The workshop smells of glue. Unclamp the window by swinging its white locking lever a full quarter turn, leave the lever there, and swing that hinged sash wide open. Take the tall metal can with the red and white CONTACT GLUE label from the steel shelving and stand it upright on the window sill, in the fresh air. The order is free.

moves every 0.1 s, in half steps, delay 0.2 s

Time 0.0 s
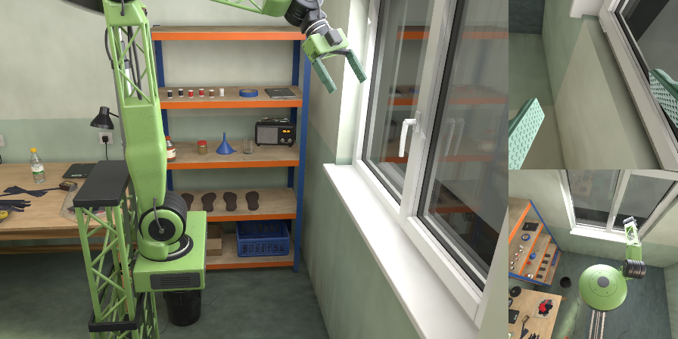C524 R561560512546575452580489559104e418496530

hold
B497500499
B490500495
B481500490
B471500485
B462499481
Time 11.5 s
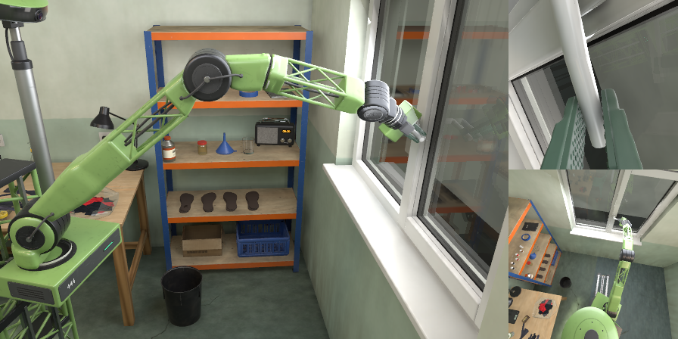C524 R632609553577557530559420499016e469555527

R502468498
hold
hold
R502468500
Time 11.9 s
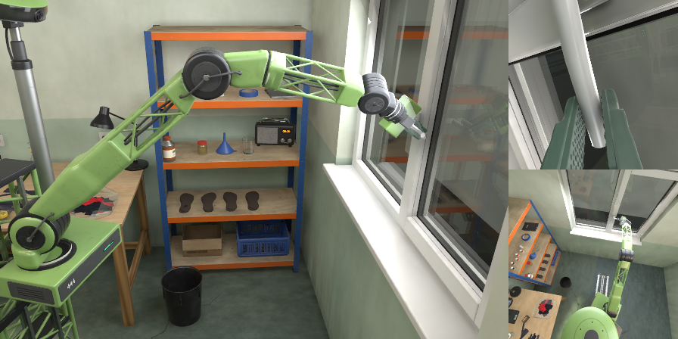C524 R632607552577558526559419505016e469555528

R500464500
R488464497498494494500
R472468494500490494500
R447476489500486496500
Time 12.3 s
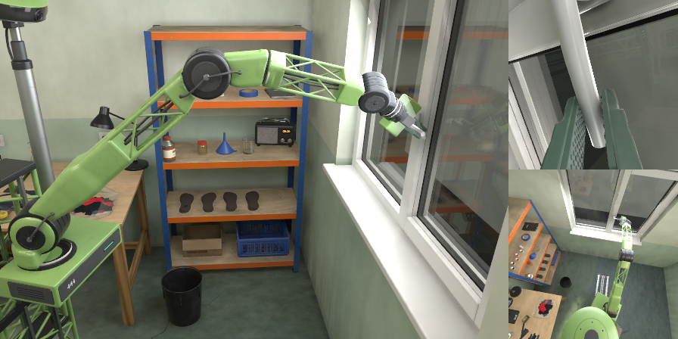C524 R632606552577558526558419507016e468554528

R431484484500484496500
R414482478498480496500
R406490472498478498500
R397492465498476498500
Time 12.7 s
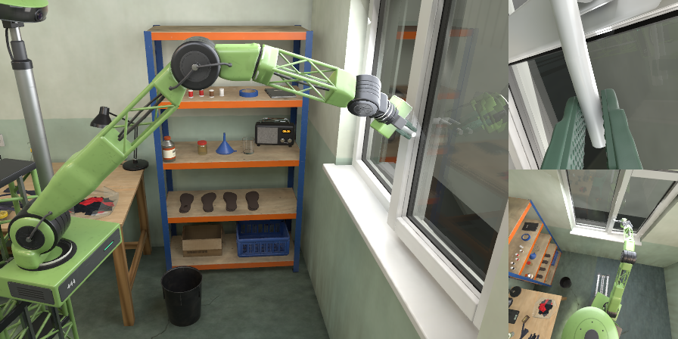C524 R619606550574557536556418513016e459544523

R393492457498474498500
R395492451498472500500
R398492447498472500500
R404492440498474498500
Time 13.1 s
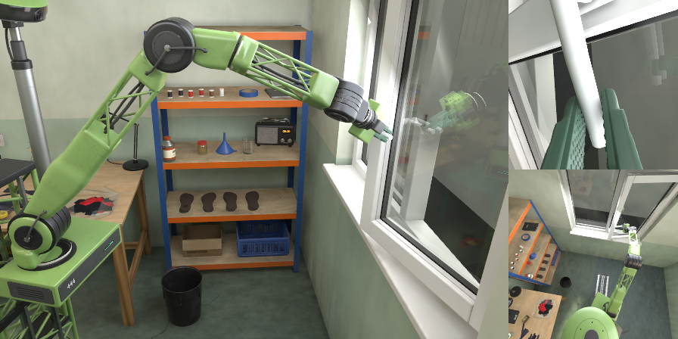C524 R597606542565556551552418524016e446533515

R406492436498474498500
R409494432498472498500
R413494428500472498500
R419494421500472498500
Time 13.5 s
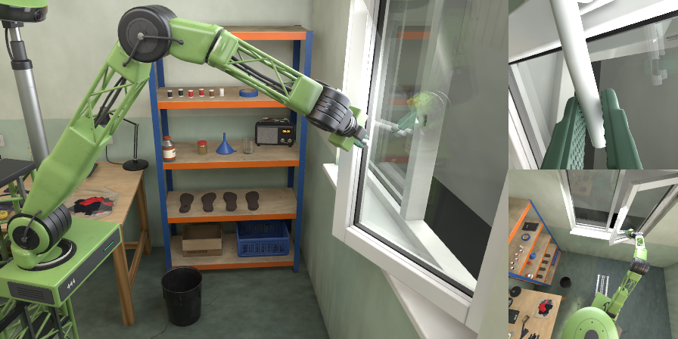C524 R576606529553557563545418535016e436526505

R422494417498474498500
R426494413498474498500
R432494410500472498500
R438494406500472498500
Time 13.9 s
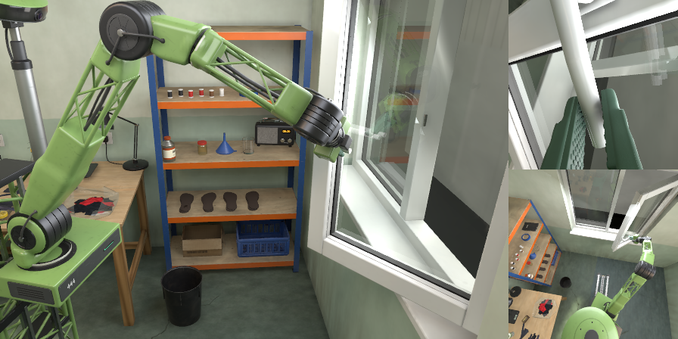C524 R559606512538557573537418544016e432525494

R442494404500474498500
R447494399500474498500
R451494397500474498500
R459494394500474498500
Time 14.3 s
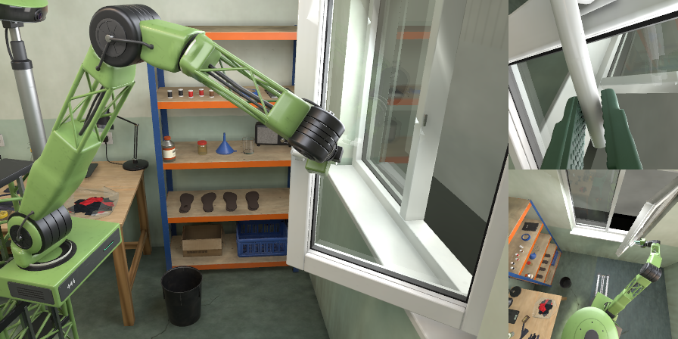C524 R545606492522556580527418551016e432528482

R463496394500474498500
R471496398500474498500
R478496405500476498500
R485496419500480498500
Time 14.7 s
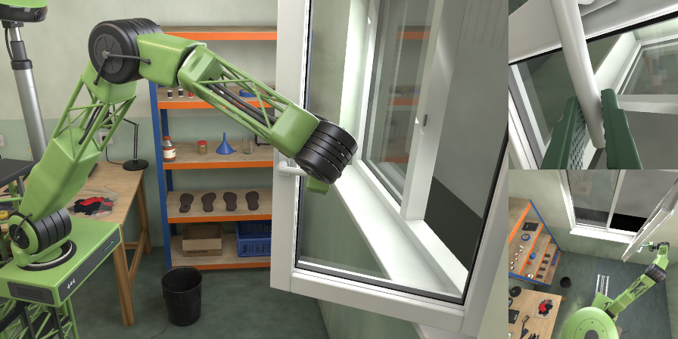C524 R537606469504556582515418555016e436535468

R489496431500484498500
R494496446500488498500
R497496460500492498500
R499496478
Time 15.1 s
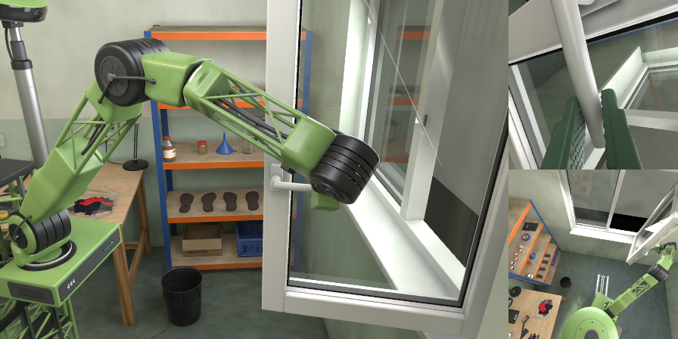C524 R534606454492556582508418557016e441543459

hold
R500496500500500498500
hold
R500492496500500500500
hold
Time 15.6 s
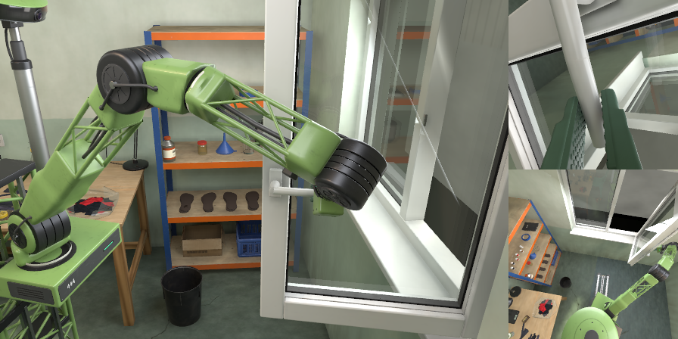C524 R533606451491556582506418557016e442544457

hold
hold
R500490498
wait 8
R498500500500500500540
R498500500500500500540
R498498500500500500540
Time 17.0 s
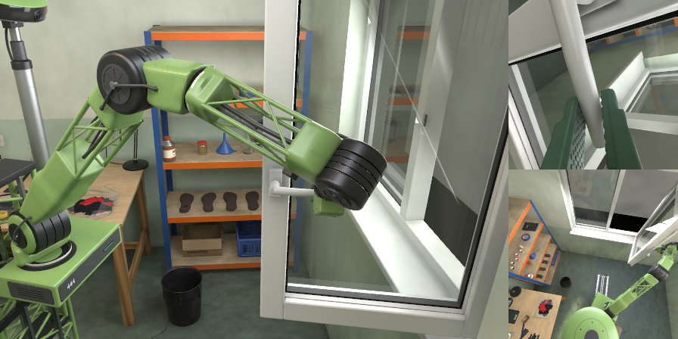C524 R533606451491557582507418557016e442544457

R500500500500500500536
hold
hold
hold
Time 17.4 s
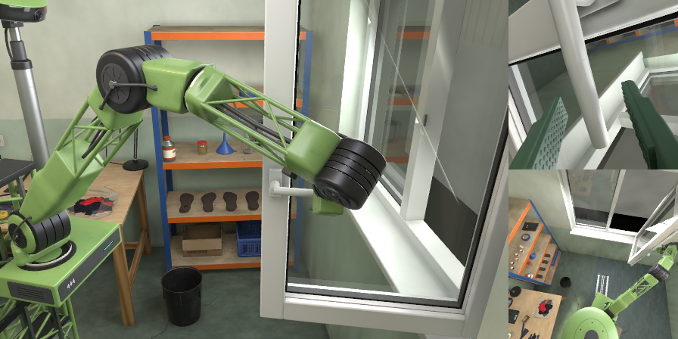C524 R533606451491557582506418557061e442544457

hold
R508502497498504496500
R524506492491514491500
R537508486485524485500
R545506481481532481500
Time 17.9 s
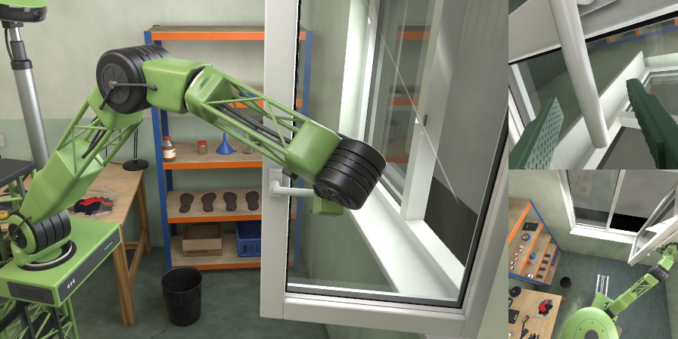C524 R535606451494558581506419558061e441543457

R550502473478538477500
R554496462476542475500
R553490450474544474500
R548486443472544474500
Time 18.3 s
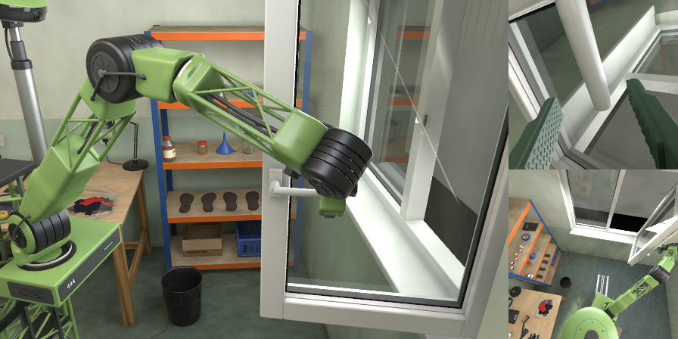C524 R545608446522568570511427567061e434536460

R542476437472546476500
R535470430472548476500
R525464422472548476500
R515458419474546476500
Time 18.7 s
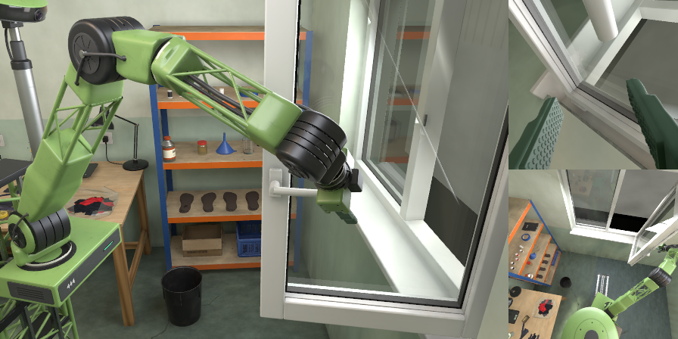C524 R555604433554572544522438575061e424528465

R503452418474548476500
R487446417476550477500
R464444438487550479500
R436454472505548482500
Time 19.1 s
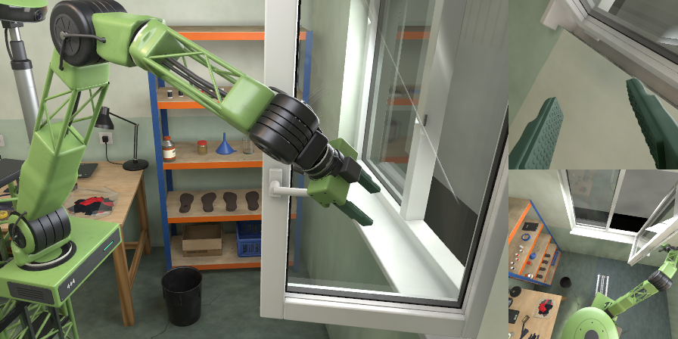C524 R557595415575565508538446575061e414520471

R411466514521546485500
R397480549535538490500
R394494571544532491500
R395504575548528493500
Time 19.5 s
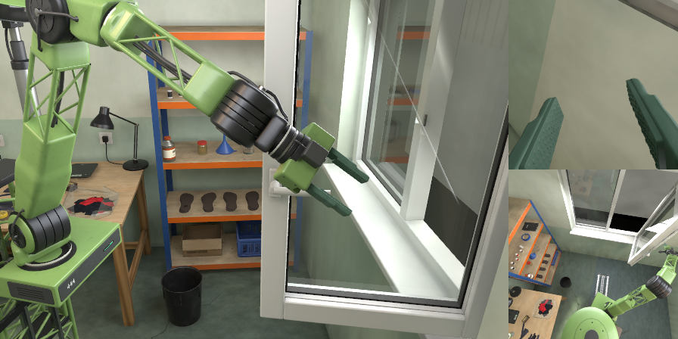C524 R542586413581556486554436554061e396509482

R393508577548526493500
R391512575546526495500
R393516573544528495500
R393520573544528495500
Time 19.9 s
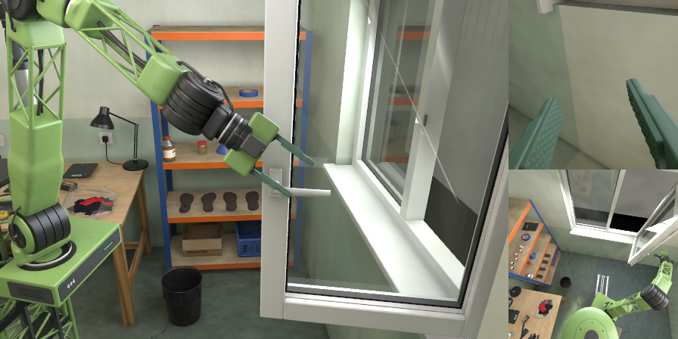C524 R518587429582555487557419517061e376501495

R393524575544526497500
R397528577544526497500
R416536590542522499500
R449546606540514503500
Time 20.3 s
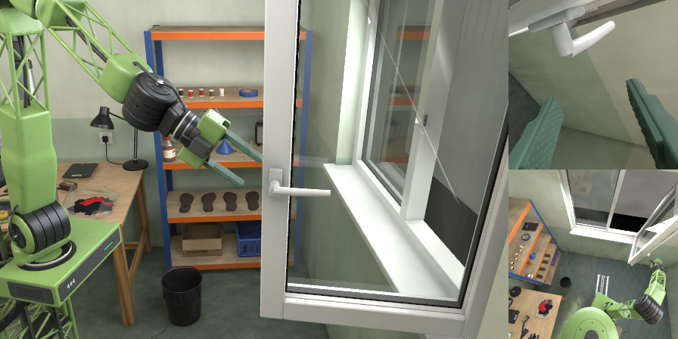C524 R495591445582556488553418478061e357497508

R480552620537506508500
R500556626533500510500
R507556630529496512500
R507554630527494514500
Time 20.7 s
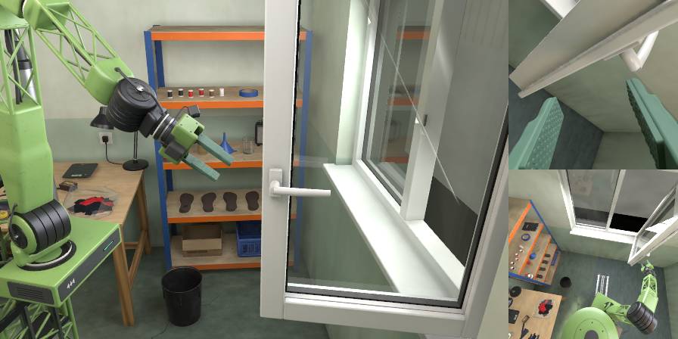C524 R485601468580560496551429451061e350496513

R501554630527496514500
R494552627525496514500
R490548617523496515500
R487540603521496513500
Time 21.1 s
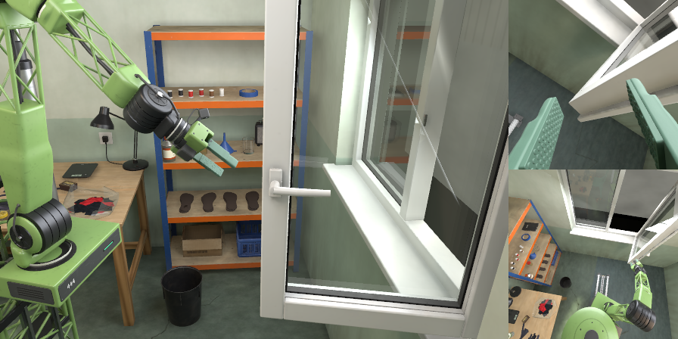C524 R485612496574567510558446439061e354496515

R489530577515496509500
R497514538508496505500
R501504512
hold
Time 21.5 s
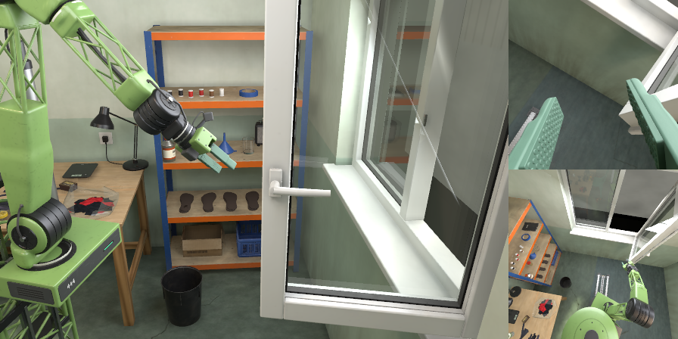C524 R483620514568571519562458434061e356496516

R500500500500500500500
hold
hold
B500500501
B502500506
